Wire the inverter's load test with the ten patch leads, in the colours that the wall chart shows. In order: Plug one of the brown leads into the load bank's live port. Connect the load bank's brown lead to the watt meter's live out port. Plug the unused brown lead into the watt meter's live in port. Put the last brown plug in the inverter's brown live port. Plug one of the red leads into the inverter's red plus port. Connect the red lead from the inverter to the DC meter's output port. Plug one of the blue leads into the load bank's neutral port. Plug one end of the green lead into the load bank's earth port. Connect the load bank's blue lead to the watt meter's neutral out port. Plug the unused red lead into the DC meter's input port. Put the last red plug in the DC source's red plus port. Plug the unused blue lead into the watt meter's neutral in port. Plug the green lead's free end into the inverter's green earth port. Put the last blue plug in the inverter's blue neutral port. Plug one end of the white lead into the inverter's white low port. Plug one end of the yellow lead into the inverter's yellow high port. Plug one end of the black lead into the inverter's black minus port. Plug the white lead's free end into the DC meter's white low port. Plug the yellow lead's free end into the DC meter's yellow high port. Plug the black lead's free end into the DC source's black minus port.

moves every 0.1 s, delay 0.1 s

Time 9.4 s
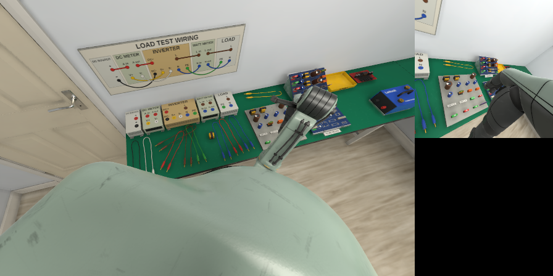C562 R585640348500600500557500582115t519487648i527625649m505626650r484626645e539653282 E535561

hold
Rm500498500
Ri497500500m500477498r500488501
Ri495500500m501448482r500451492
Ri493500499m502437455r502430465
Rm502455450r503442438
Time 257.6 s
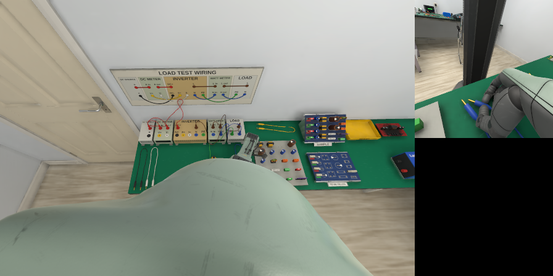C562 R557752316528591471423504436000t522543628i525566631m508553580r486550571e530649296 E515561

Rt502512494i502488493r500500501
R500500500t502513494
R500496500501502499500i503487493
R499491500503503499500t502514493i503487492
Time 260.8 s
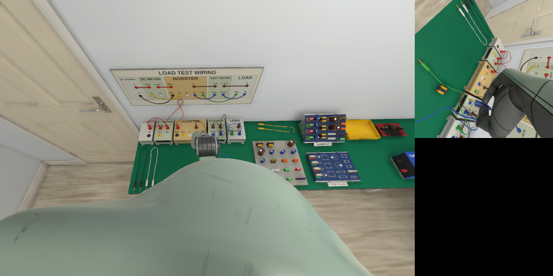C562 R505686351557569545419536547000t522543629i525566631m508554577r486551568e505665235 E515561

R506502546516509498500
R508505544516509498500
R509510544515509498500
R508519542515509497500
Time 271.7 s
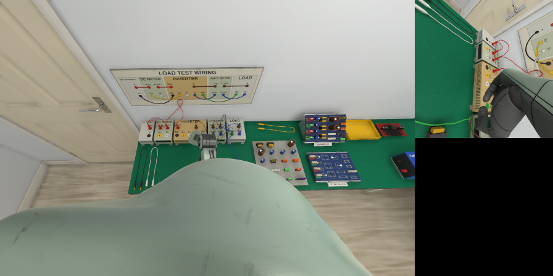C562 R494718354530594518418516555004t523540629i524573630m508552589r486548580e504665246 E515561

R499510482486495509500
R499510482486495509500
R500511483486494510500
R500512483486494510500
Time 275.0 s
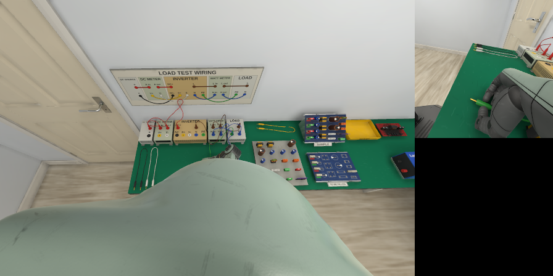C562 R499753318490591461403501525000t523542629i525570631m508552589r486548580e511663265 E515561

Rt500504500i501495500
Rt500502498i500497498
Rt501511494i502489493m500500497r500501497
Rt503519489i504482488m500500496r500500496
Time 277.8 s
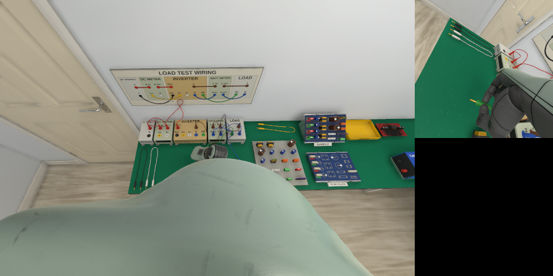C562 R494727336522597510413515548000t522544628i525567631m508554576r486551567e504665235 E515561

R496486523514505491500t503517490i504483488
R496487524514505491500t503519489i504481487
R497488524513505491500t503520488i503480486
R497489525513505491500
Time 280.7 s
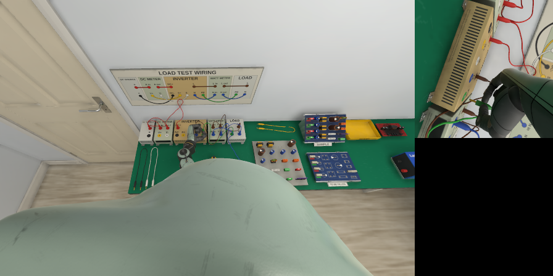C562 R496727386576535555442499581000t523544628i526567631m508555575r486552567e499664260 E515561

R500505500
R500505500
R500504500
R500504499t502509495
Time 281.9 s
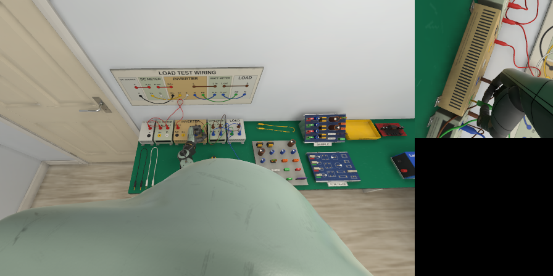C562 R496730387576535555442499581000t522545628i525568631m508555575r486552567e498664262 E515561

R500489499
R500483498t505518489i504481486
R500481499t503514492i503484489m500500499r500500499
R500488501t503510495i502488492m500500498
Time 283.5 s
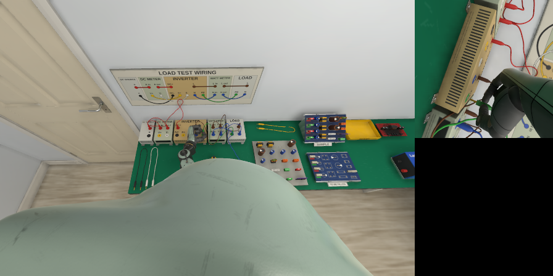C562 R496728386576535555441499581000t523544628i525567631m508555575r486552567e499664260 E515561

R500504501
R500504500
R500504500i502490493
R500505500t503512495i502487492m500499501
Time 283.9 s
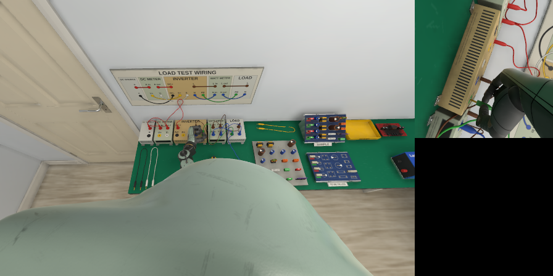C562 R496729386576535555441499581000t522544628i525567631m508555575r486552567e499664261 E515561

Rt504514493i502485490
Rt505516492i503483489
Rt505518490i504482487
Rt505520488i503479485
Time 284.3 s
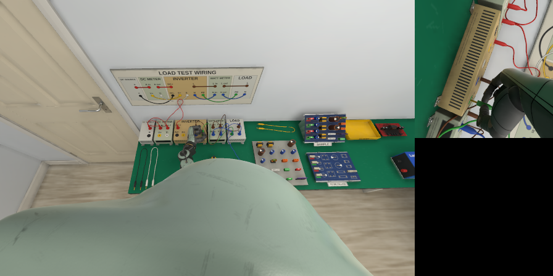C562 R496730387575535555441499581000t522544628i526567631m508554576r486552567e499664261 E515561

Ri504480486
R500503499
R500498499t506520489
R500492499
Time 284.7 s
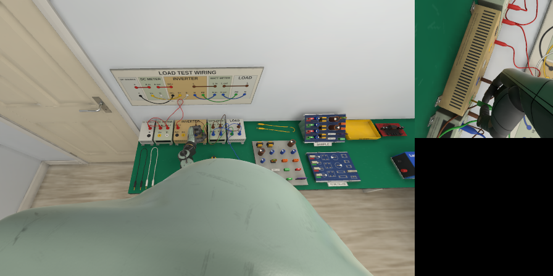C562 R496730386575535555441499581000t522544628i525567631m508554576r486552567e499664261 E515561

R500485500t504519490i504481487m500500499
R500482500t503515492i503485489m500501499r500500499
R500487499t503511495i502488492m500501498
Rt502508497i501490494
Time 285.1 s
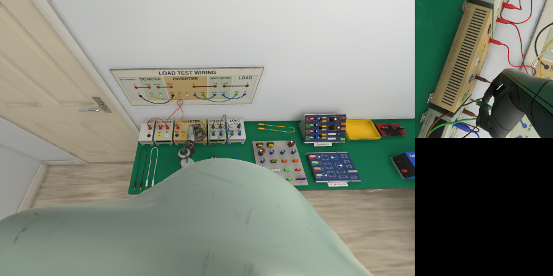C562 R496723386575535555441499581000t523544628i525567630m508555575r486552566e500665257 E515561

Ri502491494
Rm500500501r500500501
hold
hold
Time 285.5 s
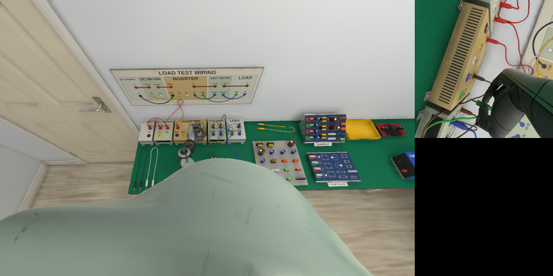C562 R496723386575535555441499581000t523544629i525567630m508555575r486552567e500665257 E515561

R501501500500500499500
R501507502500500496500
R500513504500499495500
R499512503499499497500
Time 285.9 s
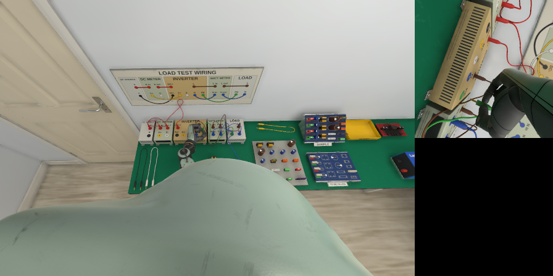C562 R496725387577532556441501581000t523544629i525567630m508555575r486552567e499664260 E515561

R500509501
R501506499500500500500
R501505499
R500504500
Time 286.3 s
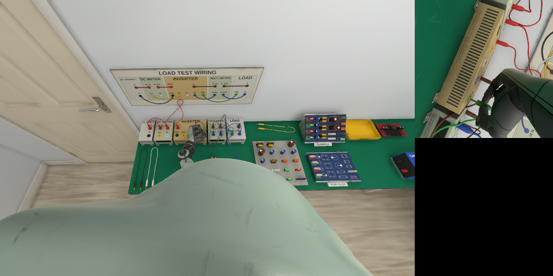C562 R496729387577531556441503580000t523544629i525567630m508555575r486552567e498664262 E515561

R500503501
R500503500
R500503500
R500502500
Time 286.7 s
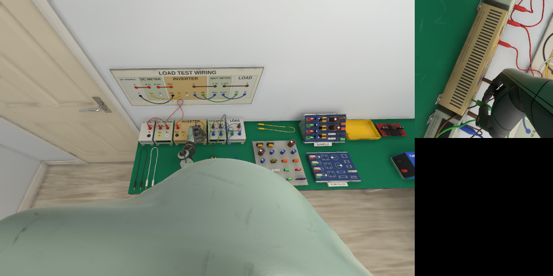C562 R496730387577531556441503580000t523544629i525567630m508555575r486552567e498664262 E515561

Rt503511495i502489493m500499501
Rt503513493i502487491
Rt504515492i503485490
Rt504517490i503483488
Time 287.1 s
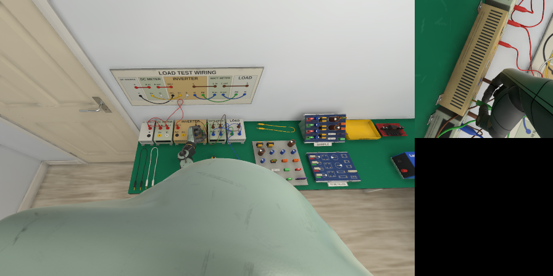C562 R496731387577531556441503580000t523544628i525567630m508554576r486552567e498664263 E515561

Rt504519489i504481487
Rt504521488i504480486
Ri505480486
hold
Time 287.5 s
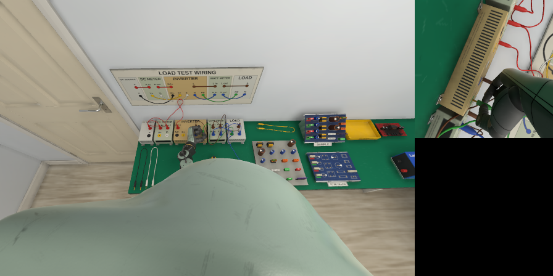C562 R496730387577531556440503580000t523545628i525567630m508554576r486552567e498664263 E515561

R500501500
hold
hold
hold
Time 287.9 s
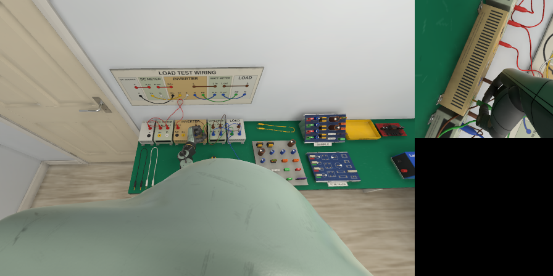C562 R496731387577531556440503580000t523545628i525567630m508554576r486552567e498664263 E515561

hold
R500502499t505522487i505478484
R500503499t505523486i506477483
R501504499t505524486
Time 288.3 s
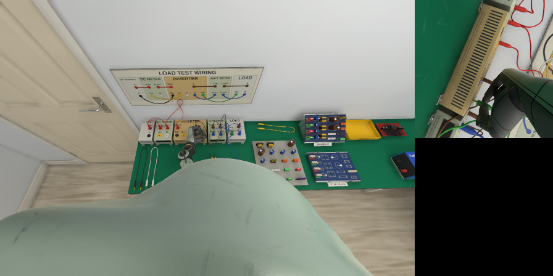C562 R496731387577531556440503580000t523544628i525567630m508554576r486552567e498664263 E515561

R501505499
R501507498
R501508499
R501509498
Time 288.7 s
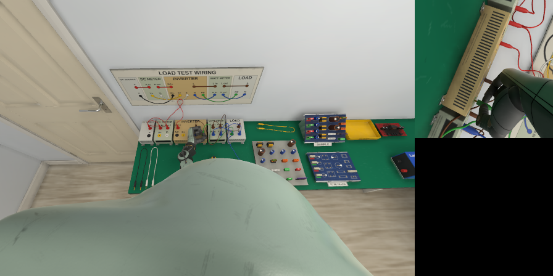C562 R496732387577531556441502580000t523545628i525567631m508554576r486552567e498664263 E515561

R501510497
R501512497
R502514497
R502513497t504524484
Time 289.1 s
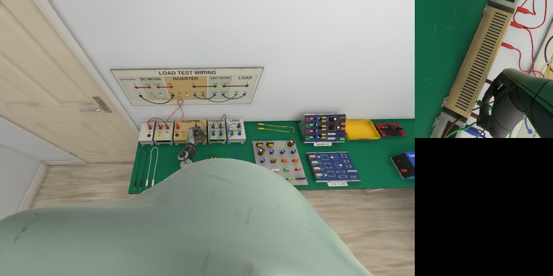C562 R496734387577531556441502580000t522545628i524567631m508554576r486552567e497663265 E515561

hold
hold
hold
R501504499t503513493i503487492
R501500501500500500500t501500500i500499500
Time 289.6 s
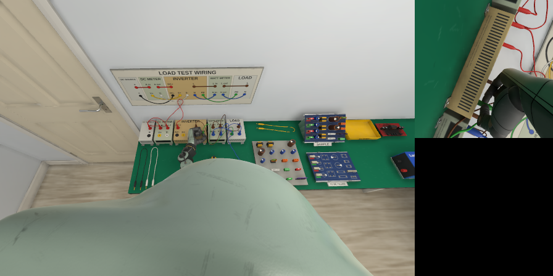C562 R496734387577531556441502580000t521545628i525568631m508554576r486552567e497664265 E515561

R501500501t500499500i499500500
Ri499501500
R501500501500500499500t500499500i500501500
Ri500502500
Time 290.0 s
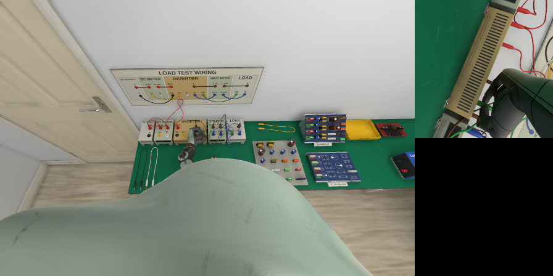C562 R496734387577531556440502580000t521543628i525569631m508554576r486552567e497664264 E515561

Rt500496500i499504500
Ri499504500
R498500498
R495499495m500499504r500498504
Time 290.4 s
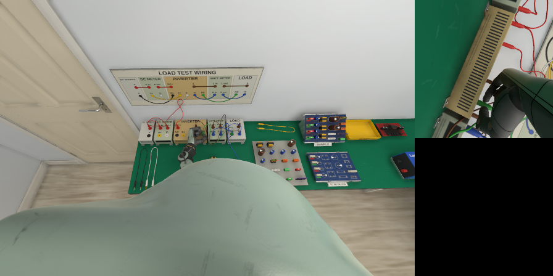C562 R496734386577531556441502580004t521540628i524573631m508554576r486552567e497664264 E515561

R490494492t501501500m500500507r500497507
R487489490m500500507r500497508
R485482487498498500500m499500507r500499507
R486477485495496500500t500500501m499499506r500499505
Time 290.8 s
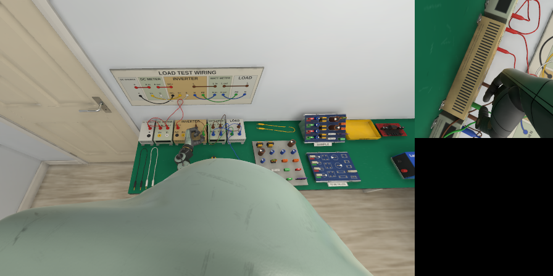C562 R490729382576532557439503580003t522540628i524573631m508553584r486549576e499665258 E515561

R492478486493495500500m500500503r500500503
R498482489492494500500m500500502r500500502
R501484491491493500500m500500502
R504485491491493500500
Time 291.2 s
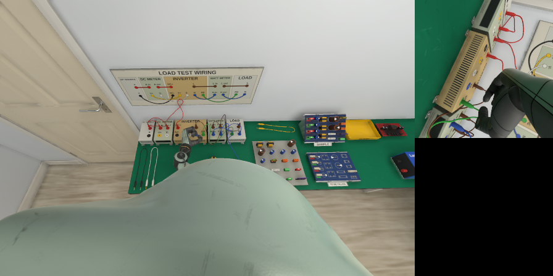C562 R488720376570540559431513571003t522540629i524574631m508552589r486549580e504665248 E515561

R508487490492493500500
R509488489492493500500
R511489489491494500500
R513491489491494500500
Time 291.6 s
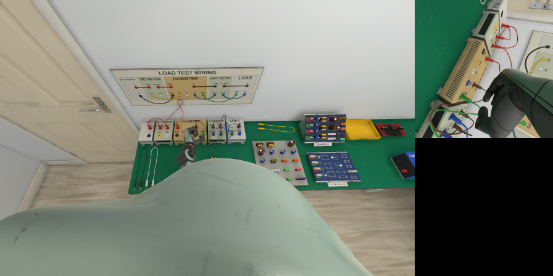C562 R492715372564547561425521563003t522540629i524574631m508552589r486549580e506665240 E515561

R514492489491493500500
R516494488490493500500
R519495487489492501500
R521496485488491501500
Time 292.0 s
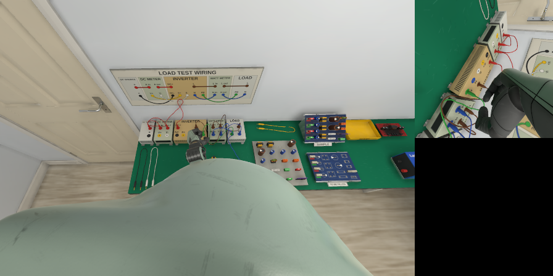C562 R500712365555559559417529548003t522540629i524574631m508552589r486549580e506665235 E515561

R523497485487491500500
R524498485487490500500
R525500485487490500500
R526501485486490500500
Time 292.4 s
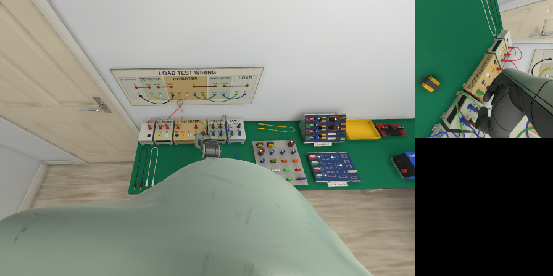C562 R509712359547568556412536530003t522540629i524574631m508552589r486549580e504665236 E515561

R526503485485490500500
R526504485485491500500
R526505486486491500500
R526505486486490500500
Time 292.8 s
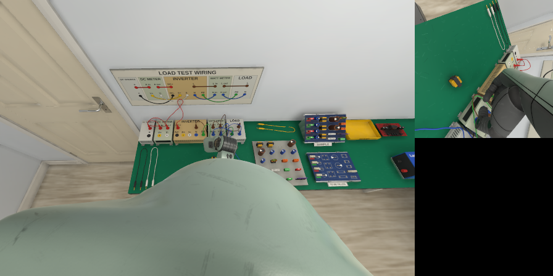C562 R519713352537579548408539508003t522540629i524574631m508552589r486549580e504665244 E515561

R526507485485490500500
R526508485485491500500
R526509486485491499500
R526509486485491499500
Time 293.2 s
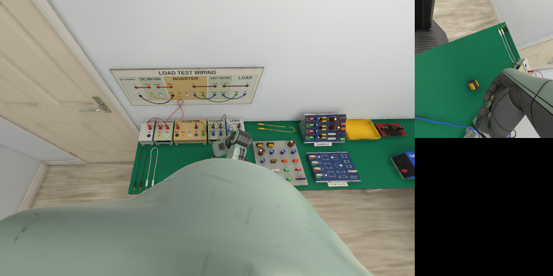C562 R530717345530588536409537485003t522540629i524574631m508552589r486549580e508665255 E515561

R525510486485490500500
R523511487486491500500
R520511489487492499500
R515510491489494499500
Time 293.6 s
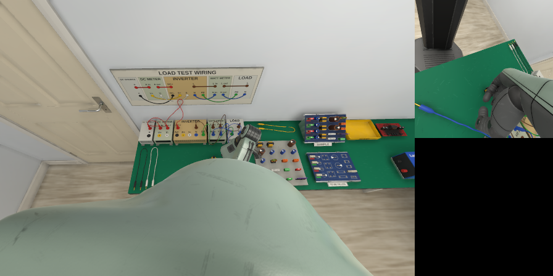C562 R541722338525595521413531463003t522540629i524574631m508552589r486549580e513663264 E515561

R510509494492496499500
R505507497495497499500
R502504499
hold
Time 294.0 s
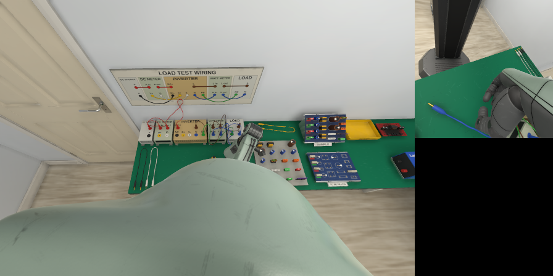C562 R543725336525596516414529458003t522540629i524574631m508552589r486549580e515662268 E515561

hold
R509505495498499500500t500498499i500501499
R519511490496498499500t500496499i500503499
R524515489492495497500t500497500
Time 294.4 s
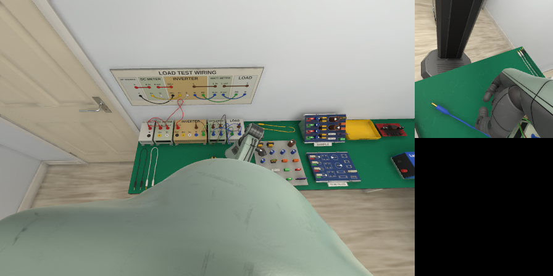C562 R547727334525596514415529455006t522538628i524575630m508552589r486549580e517662269 E515561

R524518488487492497500
R522519489486491497500
R520519490487490497500
R517520491487489498500
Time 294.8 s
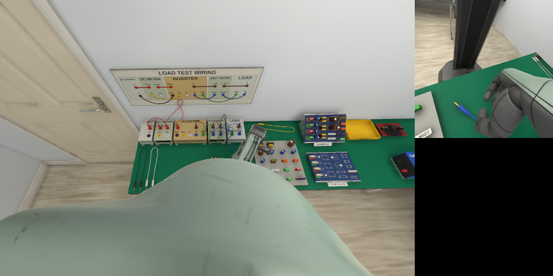C562 R557736328528596498423521439008t522537629i524576630m508552589r486549580e522659278 E515561

R514521492488489499500
R511519495490489500500
R508518497491490500500
R504517498492492500500
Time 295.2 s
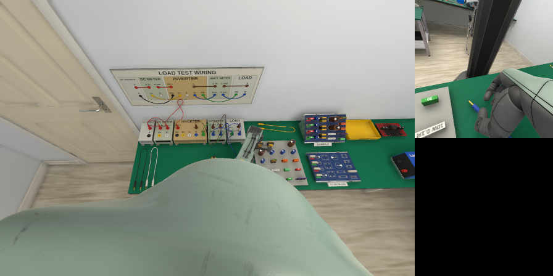C562 R563746325530594486436509424008t522537629i524576630m508552589r486549580e527653290 E515561

R502514499494493501500
R501512500496494501500
R500511499498497500500
R500509499499499500500
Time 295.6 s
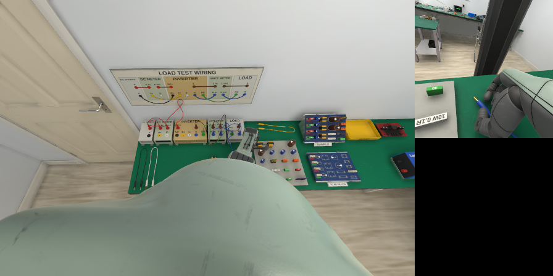C562 R563751325530594483441504419008t522537629i524577630m508552589r486549580e531645301 E515561

R500506500e510482520
R500503501e507486514
hold
hold
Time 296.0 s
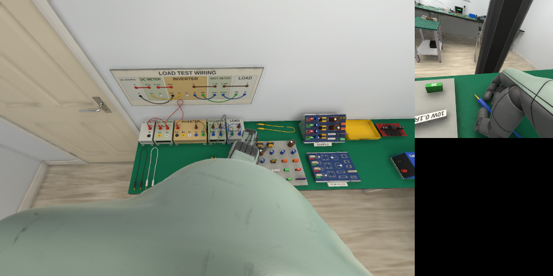C562 R563753325530594483442504419008t522537629i524576630m508552589r486549580e533640306 E515561

hold
Rt500503500i500499501
Rt500506500i500496501
Ri500495500
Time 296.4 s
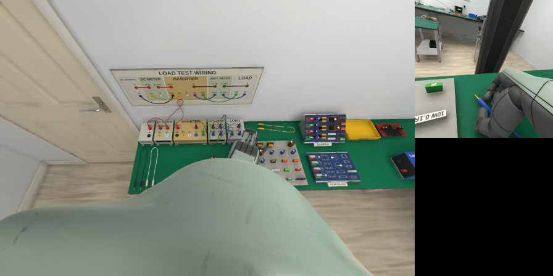C562 R563753325530594483442504419005t522540629i524575631m508552589r486549580e533640306 E515561

Rt500503500i500495500
Ri501495500
Rt501501498i501496498
Rt501510493i502489493m500500497r500500497
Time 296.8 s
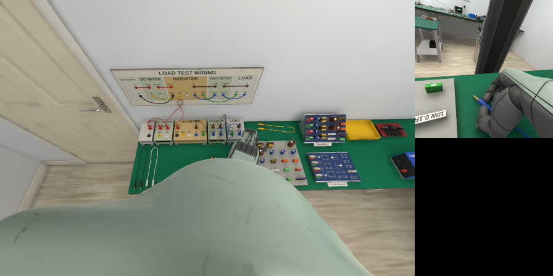C562 R563753325530594483442504419000t522542629i525570630m508552589r486549580e533640307 E515561

Rt503518489i504483489m500500496r500500496
Ri503485491m500500496
Rt502514494i503487494m500500496r500500497
Rt501510496i502490496m500500496r500500497
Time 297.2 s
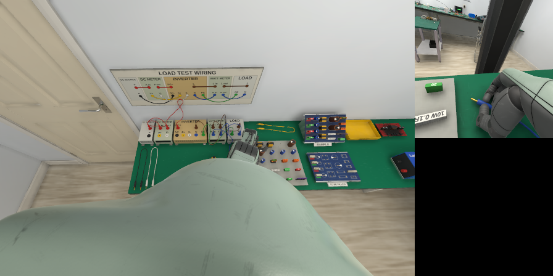C562 R563753325530594483442504419000t523545627i526568629m508553584r486549575e533640306 E515561

Rt501507497i500492496m500500496r500500497
Rt501510495i499490494m500500496r500501497
Rt501507497i500492496m500500496r500501497
Rm500500497r500501497
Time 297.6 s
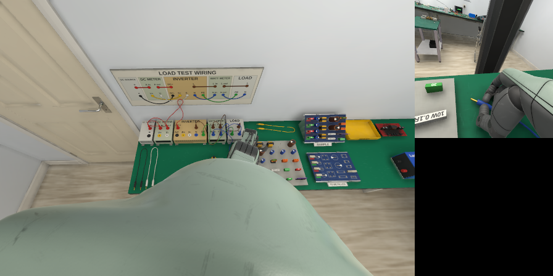C562 R563753325530594483442504419000t523545627i525568630m508553579r486550571e533640306 E515561

Rm500501497r500501497
R501498501502501500500
R500494501503502500500
R498490499504503500500t501509496i502491495r500501499
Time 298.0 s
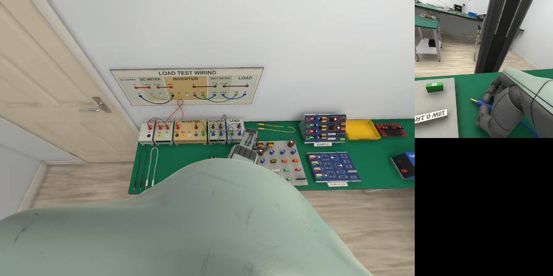C562 R563751325529594485440506420000t523545627i525568630m508554576r486551568e531646300 E515561

R496488501505504500500t501511494i502489493
R495487503506505501500t502514493i503487492
R494485505507506501500t502516491i503484490
R491483506509507500500t503518490i504482489
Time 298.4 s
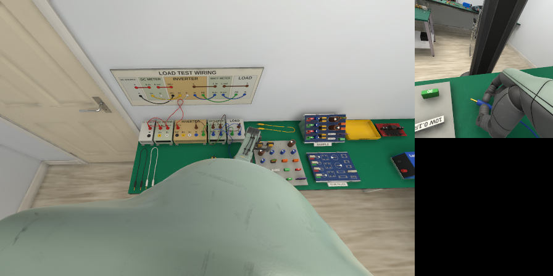C562 R560745327527596493433513427000t523545627i527568630m508554576r486551568e526654288 E515561

R488481508510507500500t503519489i502481487
R486479509511509501500
R484477511513510501500
R482477513514510501500
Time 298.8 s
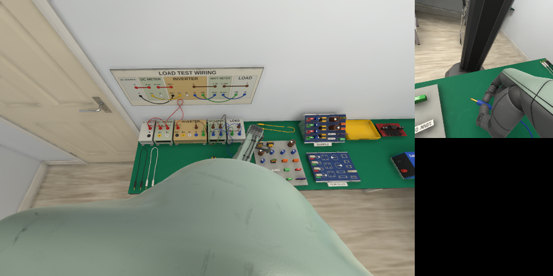C562 R554735332527596507424525440000t523545628i525568630m508554576r486551568e521659277 E515561

R482477514514511501500
R481479514514511502500
R479481515514510502500
R478483516515510501500
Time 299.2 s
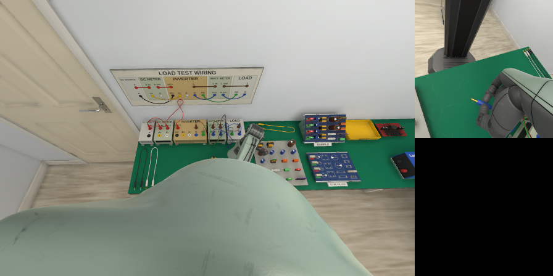C562 R546726338527594521416534457000t523545628i525568630m508554576r486551568e515662268 E515561

R477485516515511501500
R476487517514511501500
R475489518514510502500
R475491518515510502500
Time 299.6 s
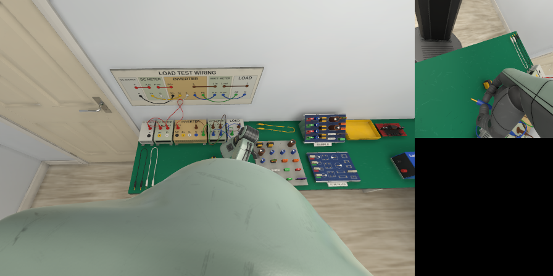C562 R534720348531587537410540482000t523545628i525568630m508554576r486551568e510664259 E515561

R475492518515510501500
R474494518514510501500
R473495518515511501500
R474497518515511501500
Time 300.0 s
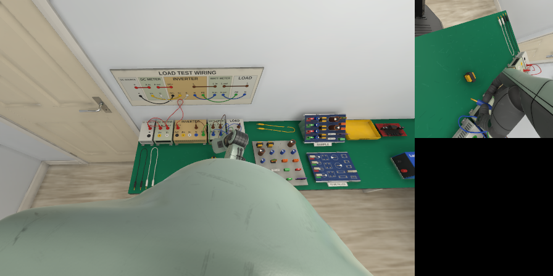C562 R525717355537580548409541504000t523545628i525568630m508554576r486551568e505665250 E515561

R474498519515510502500
R474499519515510502500
R473500519515510501500
R473500519515510500500
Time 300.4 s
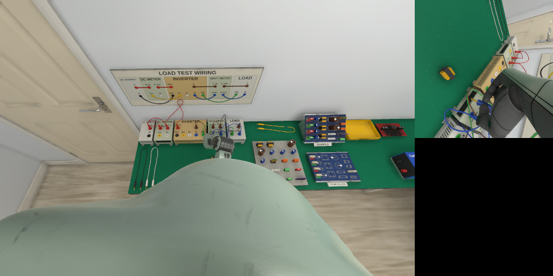C562 R513716364545569557411536527000t523545628i525568630m508554576r486551568e504665242 E515561

R473501518515510501500
R474501518515509501500
R475501517514509501500
R477501516513508501500
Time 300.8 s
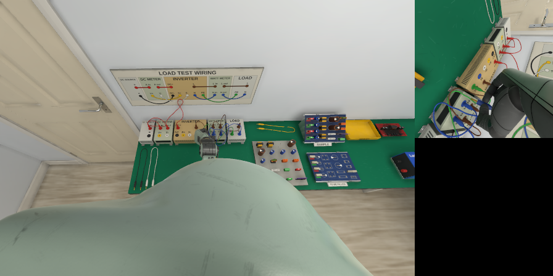C562 R503715372554557563416527547000t523545628i525568630m508554576r486551568e505665240 E515561

R480500514511507501500
R482500512510506501500
R483500512509506500500t503515491i504484489m500501499r500501499
R483500511508505500500t502512493i503487491
